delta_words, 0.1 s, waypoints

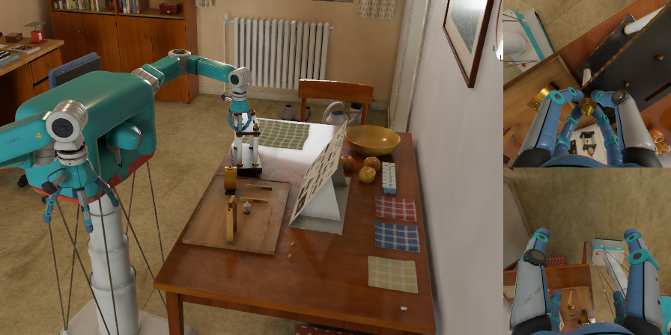R -362 638 960, -1 100 0, -45 -1 89, 126, tips 0 -73 123, 72 0 123, 0 72 123, -72 0 123. L -35 883 1953, 0 100 0, -8 0 100, 19, tips 0 17 122, 16 0 122, 0 -16 122, -16 0 123. Base. Camera 1847, 1 48 88, 100 -2 0

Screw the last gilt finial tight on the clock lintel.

R near 1 L up 1 cw 38 close 15t500491496i487500494m500513494r516500492 B500500500
